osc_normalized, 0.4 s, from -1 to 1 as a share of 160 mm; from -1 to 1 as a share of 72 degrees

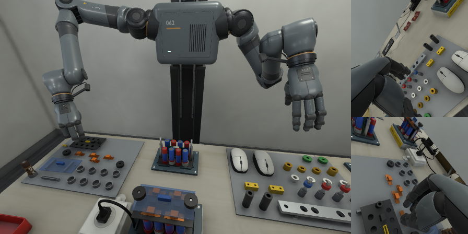R 452 -386 819, 0 0 -100, 82 57 0, 12, tips 17 32 124, 25 61 125, 6 61 124, -13 41 66. L 438 346 946, -13 27 -96, -98 11 16, 96, tips 17 13 122, 29 -106 123, 6 -107 125, -18 -107 121. Base. Camera 885 37 1190, -85 -10 -52, -11 99 -2

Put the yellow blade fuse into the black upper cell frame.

[-0.017, -0.222, -0.043, 0.000, -0.004, -0.175, 0.74, 0.000, 0.000, 0.000, 0.000, 0.000, 0.000, 0.000, 0.000, 0.000, 0.000, 0.000, 0.000, 0.000, 0.000, 0.000, 0.000, 0.000, 0.000, -1.00, 0.000, 0.000, 0.000, 0.000, 0.000, 0.000, 0.000, 0.000, 0.000, 0.000, 0.000, 0.000, 0.000, 0.000, 0.000]
